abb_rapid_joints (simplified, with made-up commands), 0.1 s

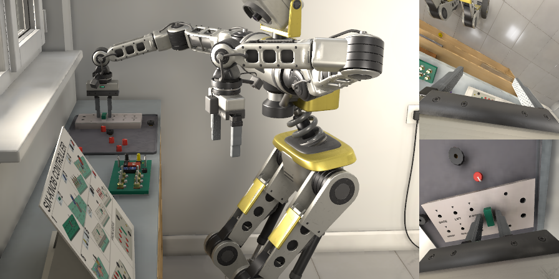R joints 92 70 -112 56 -78 74 -90, 434 -589 43, 0 0 -100, 96 -28 0, 29. L joints -14 113 26 126 114 -85 43, 321 312 223, 0 0 -100, 0 100 0, 110. Torso joints 317. Base. Camera 830 1588 710, -33 -89 -33, -94 34 1
T_ROB_R: MoveAbsJ [91.7,69.5,-111.6,55.5,-77.8,73.9,-89.6], v10, fine, tool0;
T_ROB_R: g_MoveTo 28.8;
T_ROB_L: MoveAbsJ [-13.9,112.8,25.7,125.8,114.0,-85.3,42.8], v10, fine, tool0;
T_ROB_L: g_MoveTo 110.0;
Set_torso [317.3];
Set_base [0.0,0.0,0.0];

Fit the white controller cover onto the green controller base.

T_ROB_R: g_MoveTo 0.0;
